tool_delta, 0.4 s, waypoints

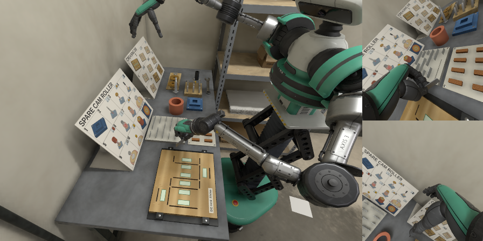R -141 224 785, 3 100 -1, -100 3 1, 96, tips 15 -12 123, 21 106 124, 4 106 125, -13 107 122, -28 104 102. L 33 576 506, -9 99 4, 68 9 -73, 0, tips 16 -40 124, 24 -53 125, 6 -53 125, -10 -42 56, -22 -41 51. Base. Camera 657, 2 68 73, 100 -3 0

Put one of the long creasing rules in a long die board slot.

R500500500 L469540498501503551500t502486495i498507497m500506497r500501501l500500500 B500500500
